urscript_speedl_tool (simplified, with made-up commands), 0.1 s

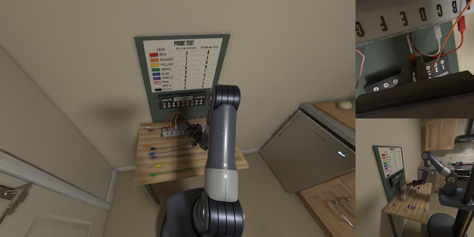R 59 625 576, -47 19 86, -88 0 -48, 12. Base. Head -8 45. Camera 1609, 0 71 71, 100 0 0

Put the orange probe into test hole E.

speedl(in_tool([0.093, 0.001, 0.017, 0.00, 0.00, 0.00]), a=5)
rq_move(255)
set_base([0.000, 0.000, 0.00])
set_head([0.00, 0.00])
